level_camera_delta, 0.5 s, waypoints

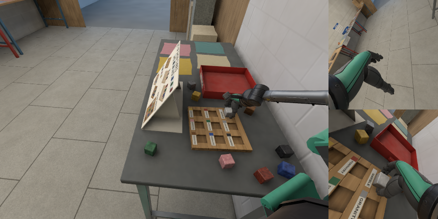R 338 537 539, 0 100 1, 6 -1 100, 51, tips 15 16 124, 24 82 125, 6 82 125, -10 41 65, -21 39 59. L -576 239 101, 0 100 0, 42 0 -91, 96, tips 15 12 123, 21 -106 124, 4 -106 125, -13 -107 122, -28 -104 102. Base. Head -25 42. Camera 571, 1 70 72, 100 -2 0

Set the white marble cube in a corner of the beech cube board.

R501486500500498500516t499490500i500503500m500504501r500500501l500499501 L500500501500500500500 B500500500
